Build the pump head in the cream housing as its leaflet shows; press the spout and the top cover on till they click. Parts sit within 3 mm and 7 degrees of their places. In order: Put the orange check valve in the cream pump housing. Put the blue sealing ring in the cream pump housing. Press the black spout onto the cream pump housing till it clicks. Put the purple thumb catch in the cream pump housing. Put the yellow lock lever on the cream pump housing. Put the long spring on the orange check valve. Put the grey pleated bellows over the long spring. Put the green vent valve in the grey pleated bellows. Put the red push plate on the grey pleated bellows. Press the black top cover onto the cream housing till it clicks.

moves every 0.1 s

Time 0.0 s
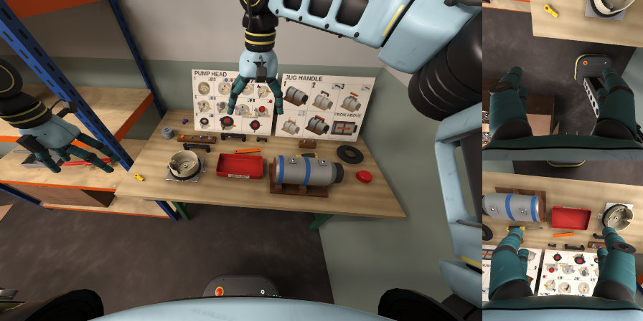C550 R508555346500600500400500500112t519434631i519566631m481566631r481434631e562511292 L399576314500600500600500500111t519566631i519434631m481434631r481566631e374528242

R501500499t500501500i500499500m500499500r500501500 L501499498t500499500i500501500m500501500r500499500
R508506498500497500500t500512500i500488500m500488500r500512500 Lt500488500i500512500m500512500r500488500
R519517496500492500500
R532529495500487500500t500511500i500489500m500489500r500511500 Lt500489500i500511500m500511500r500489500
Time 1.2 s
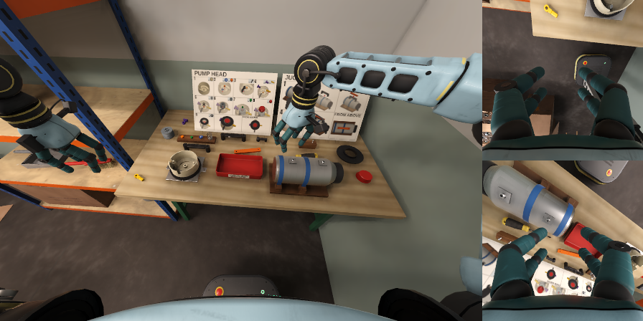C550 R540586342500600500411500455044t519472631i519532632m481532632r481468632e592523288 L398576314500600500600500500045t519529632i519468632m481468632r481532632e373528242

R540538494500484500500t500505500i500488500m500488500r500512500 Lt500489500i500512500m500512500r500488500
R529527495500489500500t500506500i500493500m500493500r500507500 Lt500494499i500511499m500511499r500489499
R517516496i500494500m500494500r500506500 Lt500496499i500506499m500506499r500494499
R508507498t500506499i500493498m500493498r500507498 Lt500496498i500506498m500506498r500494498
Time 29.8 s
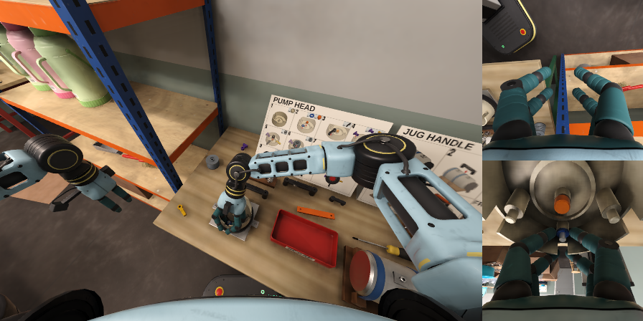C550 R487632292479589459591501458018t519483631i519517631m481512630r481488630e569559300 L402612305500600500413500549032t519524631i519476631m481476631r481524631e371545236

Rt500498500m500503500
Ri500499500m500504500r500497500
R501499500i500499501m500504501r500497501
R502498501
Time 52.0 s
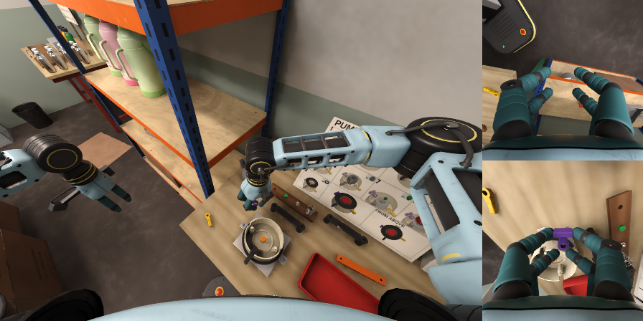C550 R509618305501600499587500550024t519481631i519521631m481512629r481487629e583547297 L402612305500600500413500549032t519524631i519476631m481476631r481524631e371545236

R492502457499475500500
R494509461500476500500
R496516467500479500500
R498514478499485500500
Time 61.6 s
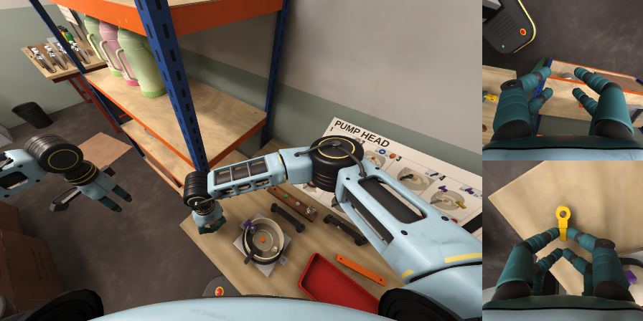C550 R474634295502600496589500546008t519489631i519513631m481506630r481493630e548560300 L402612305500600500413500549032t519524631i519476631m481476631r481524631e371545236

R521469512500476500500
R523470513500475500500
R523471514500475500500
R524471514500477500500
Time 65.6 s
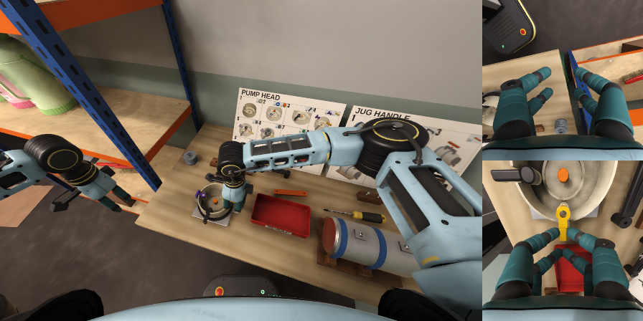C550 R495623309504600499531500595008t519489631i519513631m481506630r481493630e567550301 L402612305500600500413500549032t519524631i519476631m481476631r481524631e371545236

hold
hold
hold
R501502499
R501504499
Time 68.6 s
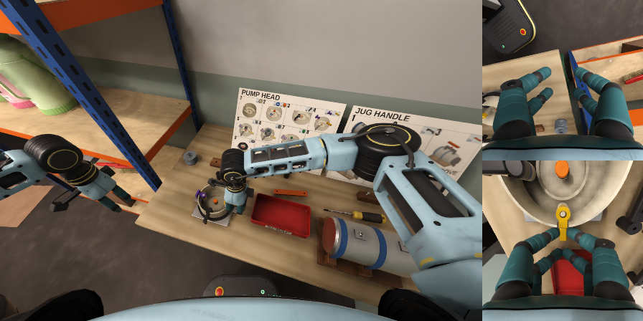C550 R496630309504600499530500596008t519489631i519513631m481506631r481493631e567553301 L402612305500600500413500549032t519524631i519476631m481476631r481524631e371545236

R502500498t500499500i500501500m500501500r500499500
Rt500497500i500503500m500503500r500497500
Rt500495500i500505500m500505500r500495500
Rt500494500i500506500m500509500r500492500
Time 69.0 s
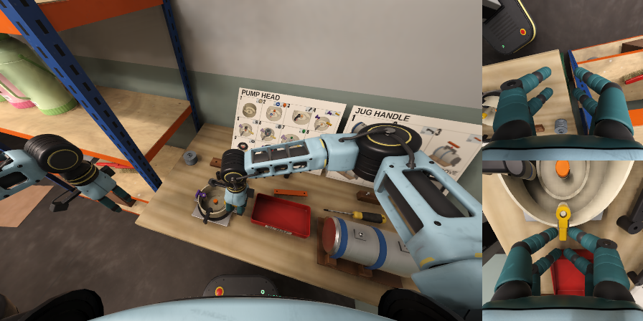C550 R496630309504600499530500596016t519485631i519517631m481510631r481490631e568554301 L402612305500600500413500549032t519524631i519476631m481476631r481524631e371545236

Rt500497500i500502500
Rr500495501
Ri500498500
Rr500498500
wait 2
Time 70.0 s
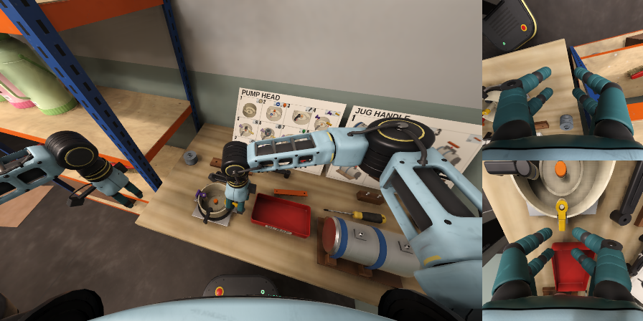C550 R498621309503600499532500595035t519474631i519525631m481525631r481475631e570550301 L412613310501600502414500551032t519524631i519476631m481476631r481524631e372548242

R543462505500517501500i500512500 L564504531504505498500
R554473506500519501500m500505500 L566504531504505497500
R561484506500520500500 L567504531504505497500
R564492507500520500500i500501500 L566504531505505497500
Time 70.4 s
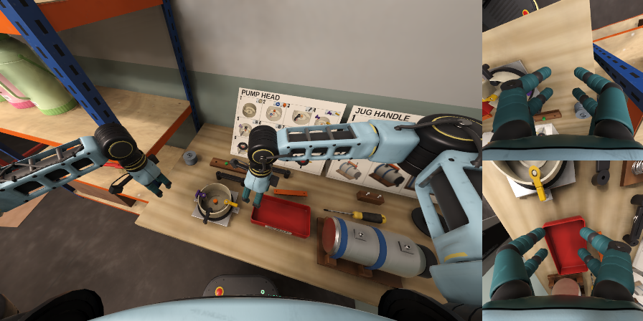C550 R514613311502600499550500586049t519467631i519533631m481533631r481467631e585545296 L431615320504600505417500556032t519524631i519476631m481476631r481524631e376556259

R565497507500520500500 L566504531505506497500e533520553
R566500507500520501500 L566504531505506497500e536518550
R566500506500520501500 L566504532505506497500e540516548
R564501506500520500500 L566504532505505497500e544514546
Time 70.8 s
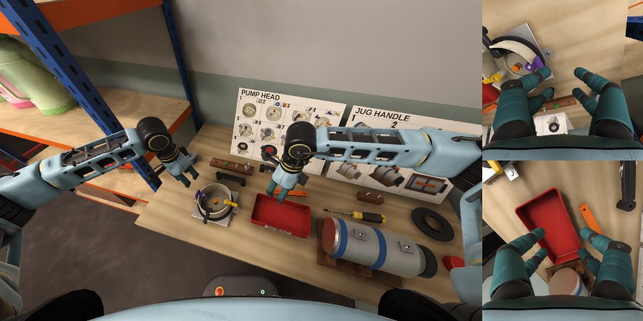C550 R531612313500600499566501575050t519467631i519533631m481533631r481467631e602545285 L449616329507599509420500560032t519524631i519476631m481476631r481524631e387563275

R557501505500517500500 L566505531505505497500e547513542
R547501504500514500500 L565505532505505497500e550510539
R531500503 L565505531504506497500
L565505532504506496500
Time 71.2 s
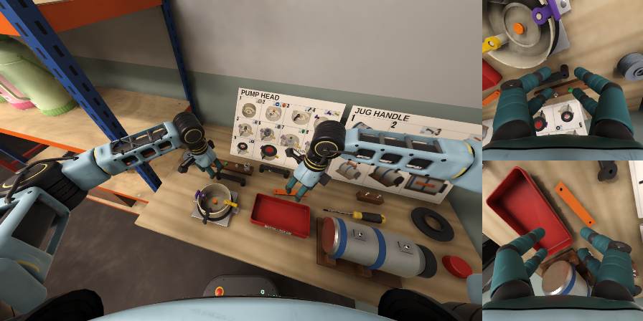C550 R548613315499600499578501563050t519467631i519533631m481533631r481467631e611545275 L472618341511599512424500565032t519524631i519476631m481476631r481524631e402566288

R506499500 L565504532504506496500
L564505532505505496500
L564505531505505496500
L563505530505505496500
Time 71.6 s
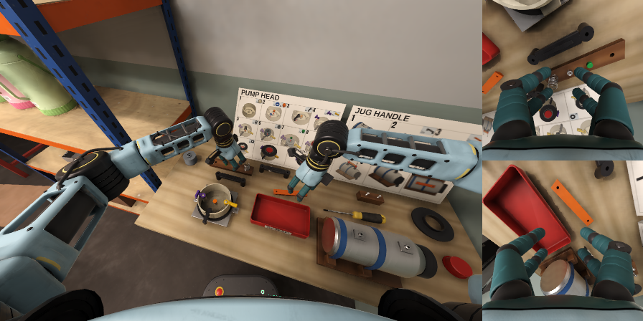C550 R549613315500600499578501563050t519467631i519533631m481533631r481467631e612545274 L493620351515598515428501570032t519524631i519476631m481476631r481524631e421568296

L556503528505505497500
L547503523504504497500
L531501515
hold
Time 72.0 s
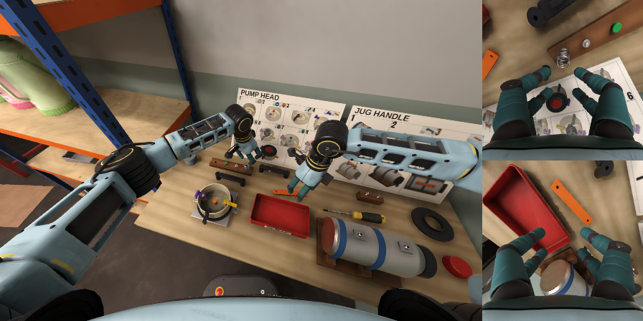C550 R549613315500600499578501563050t519467631i519533631m481533631r481467631e612545274 L507621357518597516431501573032t519524631i519476631m481476631r481524631e437567299

hold
hold
L498500500
hold
R500500499
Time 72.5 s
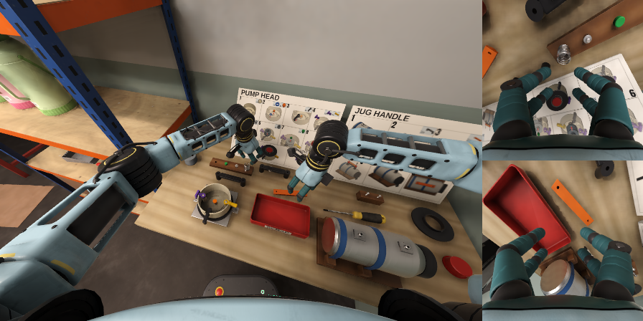C550 R549613315500600499578501563050t519467631i519533631m481533631r481467631e612545274 L508621358519597518432500573032t519524631i519476631m481476631r481524631e439567299

hold
hold
R498499499 L497500499
hold
hold
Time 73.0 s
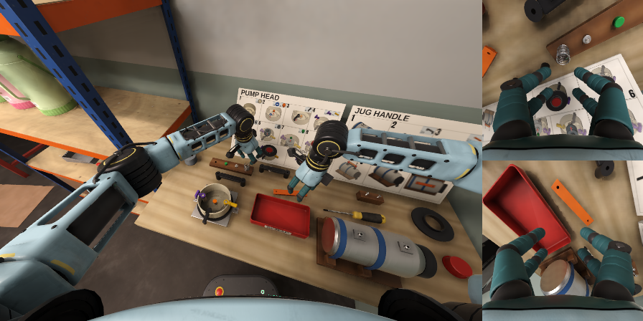C550 R549613315500600499578501563050t519467631i519533631m481533631r481467631e612545274 L508621359519597518431500573032t519524631i519476631m481476631r481524631e439567299

hold
hold
L499510499
L499521500
L499528500
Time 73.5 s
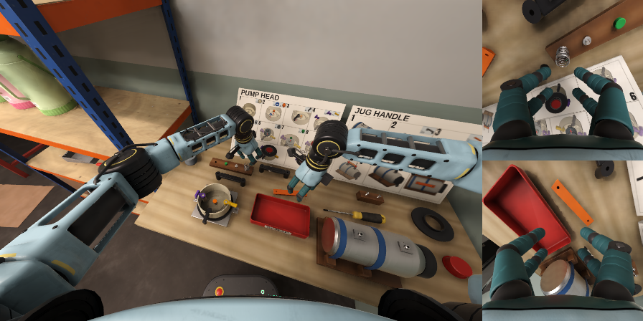C550 R548613315500600499578501563050t519467631i519533631m481533631r481467631e612545274 L508624359519597517431500573032t519524631i519476631m481476631r481524631e439568299

L499527499
L499518499
hold
L499503499
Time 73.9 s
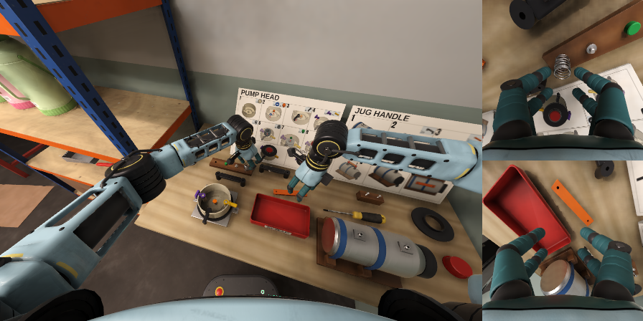C550 R548613315500600499578501563050t519467631i519533631m481533631r481467631e612545274 L508631359519597517431500573032t519524631i519476631m481476631r481524631e441571297

Lt500495500i500505500m500504500r500496500
hold
Lt500495500i500505500m500504500r500496500
Lt500495500i500505500m500504500r500496500
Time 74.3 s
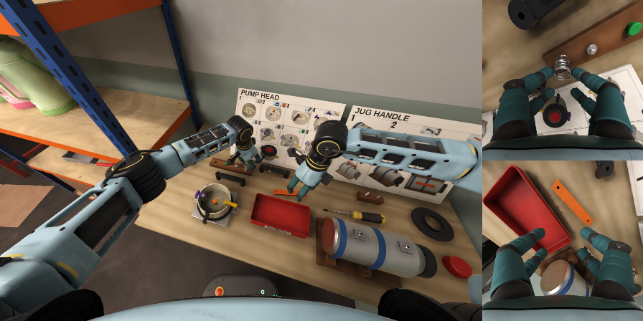C550 R548613315500600499578501563050t519467631i519533631m481533631r481467631e612545274 L508631359519597518431500573023t519520631i519480631m481480631r481521631e441571297

Li500505500m500504500r500496500
Lt500500499i500501500m500504501r500496501
Lt500497499i500504499m500502500r500498500
Lt500496499i500506498m500503499r500497499
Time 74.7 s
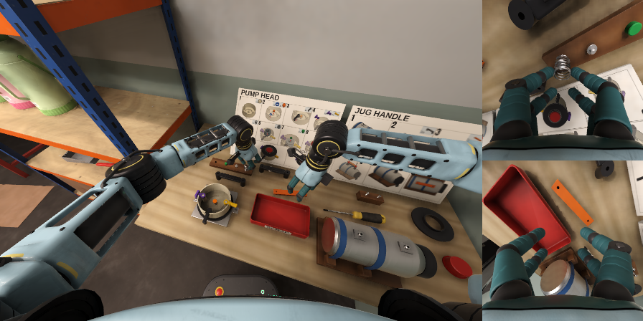C550 R548613315500600499578501563050t519467631i519533631m481533631r481467631e612545274 L508631359519597518431500573022t519519631i519480632m481484631r481517631e441571297

Lt500495499i500507498r500497498
Lt500495499i500507498m500502499
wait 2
L499490499
L498480498
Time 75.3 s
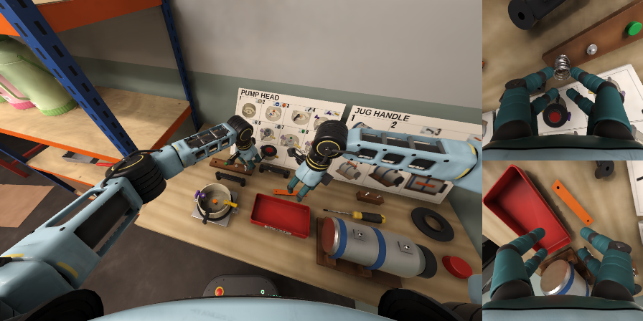C550 R548613315500600499578501563050t519467631i519533631m481533631r481467631e612545274 L508631359519597518431500573020t519517631i519481632m481486630r481514629e441571297

L494465492e485486505
L488456484e474484505
L478456471
L468462458
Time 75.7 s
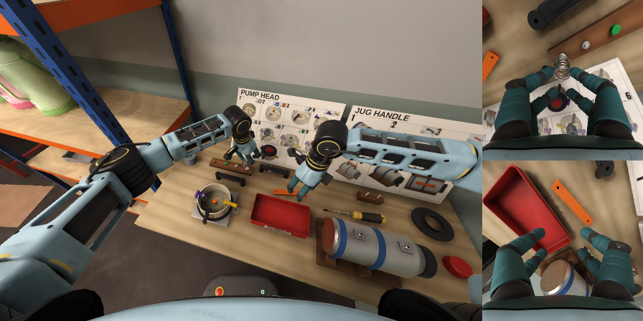C550 R548613315499600499578501563050t519467631i519533631m481533631r481467631e612545274 L505619355519596518431500573020t519517631i519481632m481486630r481514629e433566299

L460473448
L456482443
L454491440
L454497439
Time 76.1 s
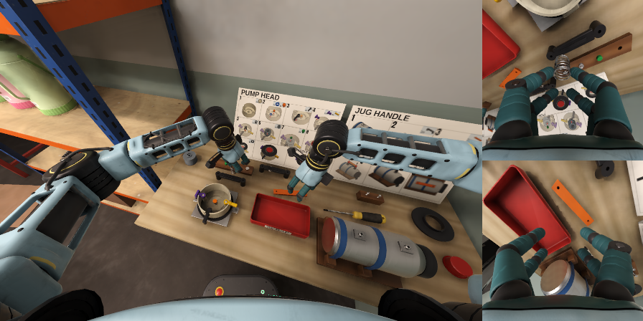C550 R549613315499600499578501563050t519467631i519533631m481533631r481467631e612545274 L494612342519596519431499573020t519517631i519481632m481486630r481514629e414567294

L456506440
L459516444
L467527456
L477533469
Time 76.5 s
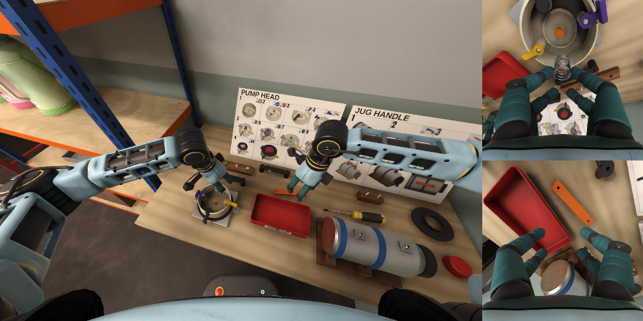C550 R549613315499600499578501563050t519467631i519533631m481533631r481467631e612545274 L480615323519596519431500573020t519517631i519481632m481486630r481514629e398568284

L488527482
hold
L498506496
hold
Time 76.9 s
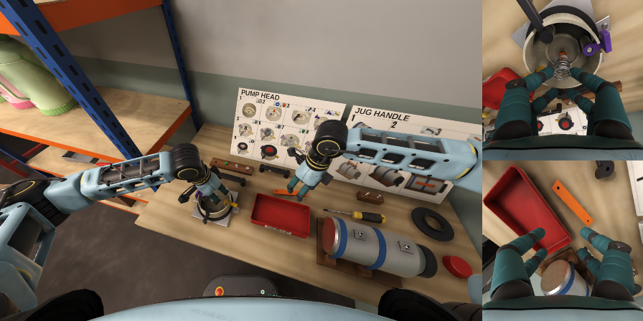C550 R549613315500600499578501563050t519467631i519533631m481533631r481467631e612545274 L477622318519596518431500573020t519517631i519481632m481486630r481514629e395571280

hold
hold
L501503500499500502500
L502506501498500503500
L502508501
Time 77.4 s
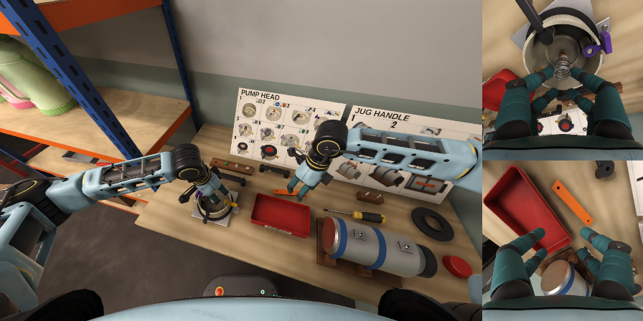C550 R549613315500600499578501563050t519467631i519533631m481533631r481467631e612545274 L477623319518597517431500573020t519517631i519481632m481486630r481514629e396571281

L501509501
L500509500
L499508499
L500508499e500500500
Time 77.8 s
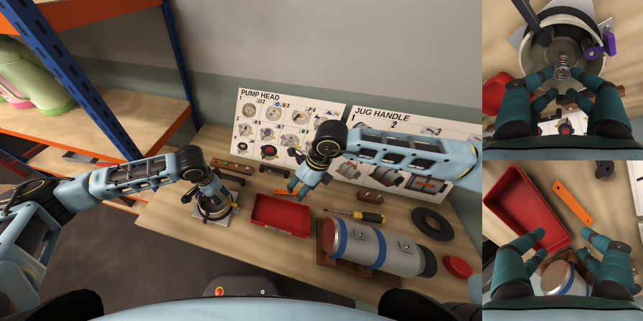C550 R549613315500600499578501563050t519467631i519533631m481533631r481467631e612545274 L477626319517597516431500573020t519517631i519481632m481486630r481514629e397572281

L500508499
L500509499
L500509499
L499509499
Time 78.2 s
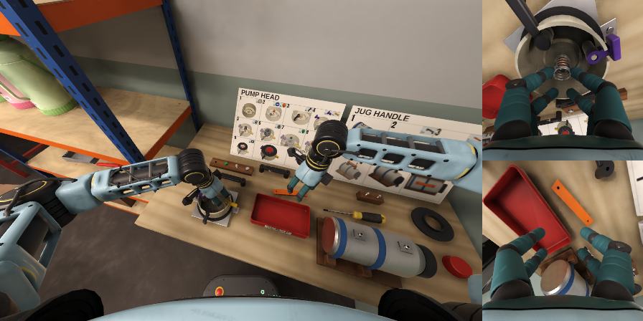C550 R549613315500600499578501563050t519467631i519533631m481533631r481467631e612545274 L477629319517597516432500573020t519517631i519481632m481486630r481514629e397572281

L499508499
hold
L500503499
hold
